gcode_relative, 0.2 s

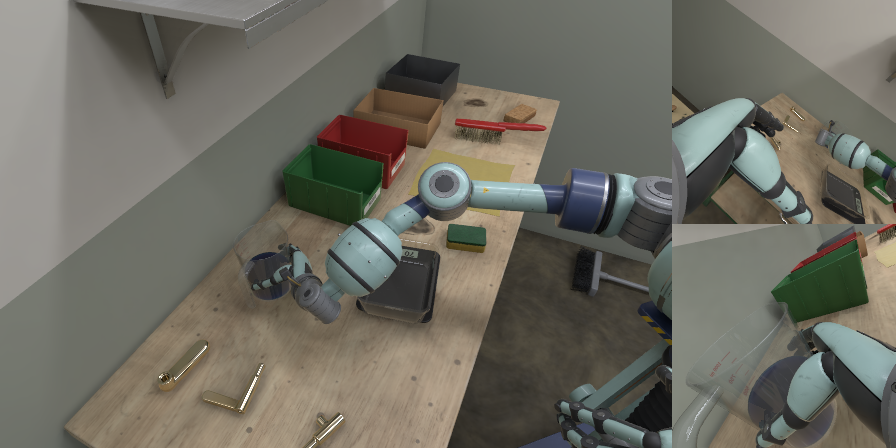R 687 -554 68, 68 -57 -46, -64 -76 0, 96, tips 15 -11 123, 21 113 120, 3 110 125, -13 106 122. L 392 32 374, -9 -85 -52, -99 2 14, 96, tips 15 12 123, 21 -106 124, 4 -106 125, -13 -107 122. Camera 729 170 835, -20 -71 -67, -95 30 -3

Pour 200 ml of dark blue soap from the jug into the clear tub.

T1 G91 G1 X-0.2 Y-0.3 Z9.9 A0.0 B0.0 C0.0 S92.0
T1 M100 (thumb) -1.1 -1.0 0.0
T1 M100 (middle) -0.3 -1.4 0.3
